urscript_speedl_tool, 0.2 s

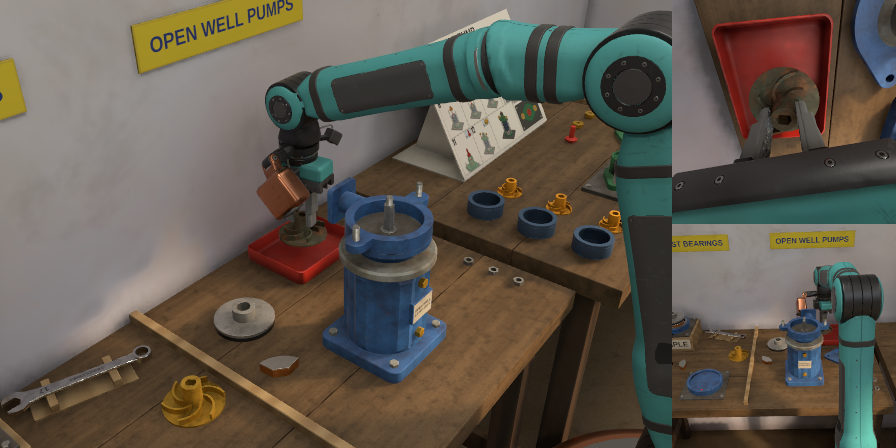R -68 652 1080, 0 100 0, 86 0 -51, 27. Camera 1480, 0 53 85, 100 1 0

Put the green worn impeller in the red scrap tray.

speedl(in_tool([0.027, -0.002, 0.033, 0.00, 0.00, 0.00]), a=5)
rq_move(215)
